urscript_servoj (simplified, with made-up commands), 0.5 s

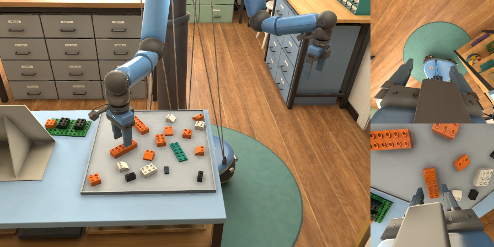R joints 57 19 84 0 -103 -148, 336 -612 923, 0 0 -100, 100 2 0, 48. L joints 0 21 92 0 -113 0, 551 217 983, 0 0 -100, 0 -100 0, 94. Torso joints 770. Base. Camera 1158 -1092 1698, -58 55 -60, 67 74 2
right: servoj([0.9987, 0.3348, 1.4666, -0.0013, -1.8020, -2.5891])
right: rq_move(126)
left: servoj([0.0031, 0.3666, 1.6110, -0.0002, -1.9780, -0.0032])
left: rq_move(0)
set_torso([0.770])
set_base([0.000, 0.000, 0.0000])

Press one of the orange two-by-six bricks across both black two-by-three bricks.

right: servoj([1.0004, 0.3318, 1.4548, 0.0016, -1.7855, -2.5882])
left: servoj([0.0030, 0.3662, 1.6121, -0.0002, -1.9784, -0.0030])
set_base([0.000, 0.000, 0.0005])
